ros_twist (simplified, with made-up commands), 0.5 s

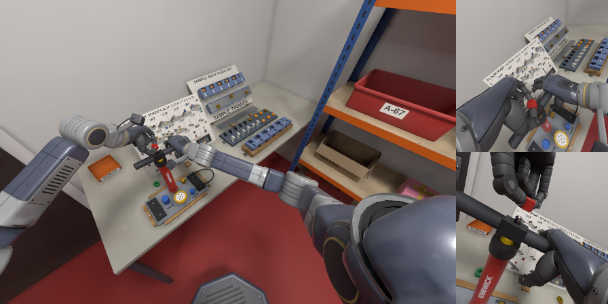R 639 49 960, 36 35 -87, 85 27 46, 73, tips 15 3 125, 21 91 126, 4 91 125, -12 91 122, -27 92 108. L 586 92 1059, -5 -34 -94, -99 13 0, 7, tips 17 -31 107, 18 -62 109, 6 -45 63, -10 -43 56, -22 -41 51. Base. Camera 107 -25 1500, 64 -21 -74, -31 -95 0

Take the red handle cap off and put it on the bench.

right_twist: {linear: {x: -0.012, y: -0.013, z: 0.052}, angular: {x: 0.00, y: 0.00, z: 0.00}}
right_gripper: {position: 0.073}
right_thumb: {thumb_x: 0.000, thumb_y: 0.000, thumb_z: 0.000}
right_index: {index_x: 0.000, index_y: 0.000, index_z: 0.000}
right_middle: {middle_x: 0.000, middle_y: 0.000, middle_z: 0.000}
right_ring: {ring_x: 0.000, ring_y: 0.000, ring_z: 0.000}
right_little: {little_x: 0.000, little_y: 0.000, little_z: 0.000}
left_twist: {linear: {x: 0.023, y: 0.110, z: 0.010}, angular: {x: 0.00, y: 0.00, z: 0.00}}
left_gripper: {position: 0.000}
left_thumb: {thumb_x: -0.003, thumb_y: 0.023, thumb_z: 0.015}
left_index: {index_x: -0.005, index_y: -0.017, index_z: 0.014}
left_middle: {middle_x: 0.000, middle_y: 0.000, middle_z: 0.000}
left_ring: {ring_x: 0.000, ring_y: 0.000, ring_z: 0.000}
left_little: {little_x: 0.000, little_y: 0.000, little_z: 0.000}
cmd_vel: {linear: {x: 0.000, y: 0.000}, angular: {z: 0.000}}
